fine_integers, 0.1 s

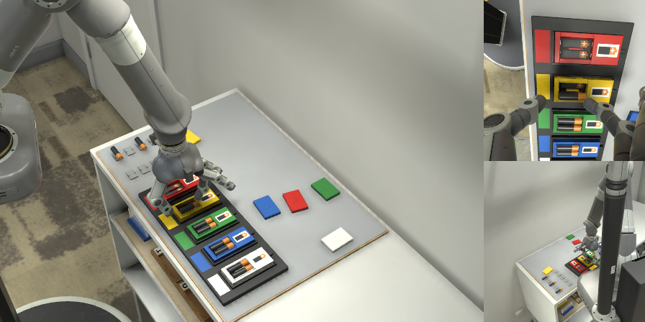R 456 -68 77, 4 1 -100, 96 29 4, 59, tips 0 -41 176, 30 117 164, 0 42 178, -30 115 165. Base. Camera 299 -1163 1248, 19 70 -69, 96 -29 -2
45615,-6848,7655,18580,25030,428,5928,0,-4103,17578,3034,11665,16383,0,4155,17850,-3034,11478,16461,0,0,0

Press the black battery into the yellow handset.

43461,-7512,7519,18617,24949,599,5655,0,-4138,17580,3034,12373,15822,0,3989,17826,-3034,12291,15803,-4,0,0
